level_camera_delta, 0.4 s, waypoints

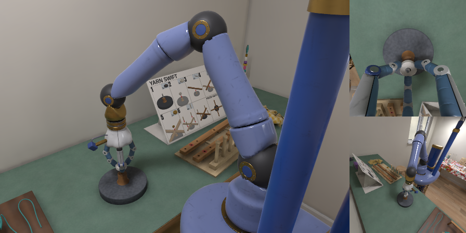R -178 549 685, 1 100 -1, -24 1 97, 31, tips 0 -24 146, 22 12 146, -19 12 146. Base. Camera 1471, 0 47 88, 100 -1 0

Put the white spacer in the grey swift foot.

R500526500500500500485t501512495i485489492m511494495 B500500500
